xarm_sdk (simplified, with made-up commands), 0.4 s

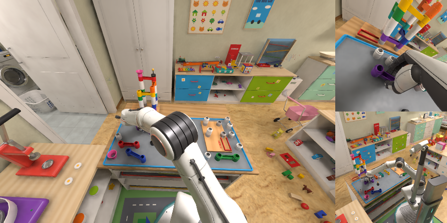R 513 547 820, 0 0 -100, 100 -6 0, 22, tips 22 45 177, 34 88 178, 9 88 178, -14 57 94, -31 55 85. Base. Camera 20 186 1535, 70 24 -68, 32 -95 0
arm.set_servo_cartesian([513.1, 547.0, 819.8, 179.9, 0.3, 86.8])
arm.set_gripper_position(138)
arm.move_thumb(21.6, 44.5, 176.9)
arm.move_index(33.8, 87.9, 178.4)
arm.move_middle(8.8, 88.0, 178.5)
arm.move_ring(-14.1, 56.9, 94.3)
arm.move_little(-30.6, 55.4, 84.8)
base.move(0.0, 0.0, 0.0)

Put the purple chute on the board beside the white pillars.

arm.set_servo_cartesian([513.0, 547.2, 816.0, 179.8, 0.2, 86.8])
arm.set_gripper_position(21)
arm.move_thumb(22.5, 57.7, 173.2)
arm.move_index(32.9, 82.3, 176.4)
arm.move_middle(8.8, 82.4, 175.5)
arm.move_ring(-14.0, 57.1, 89.3)
arm.move_little(-29.4, 56.4, 80.7)
base.move(-0.1, -0.1, 0.0)
